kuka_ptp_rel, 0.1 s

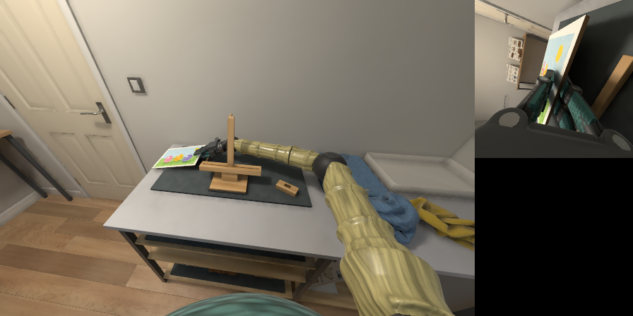R joints 81 30 88 76 142 28 24, 948 81 855, 28 89 -37, -11 -35 -93, 12. Torso joints 546. Base. Camera 136 -16 1409, 79 -14 -60, -17 -98 0

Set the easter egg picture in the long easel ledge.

PTP_REL {A1 0.00, A2 -0.03, A3 0.00, A4 -0.06, A5 0.03, A6 0.05, A7 0.00}
GRIP(0.0)
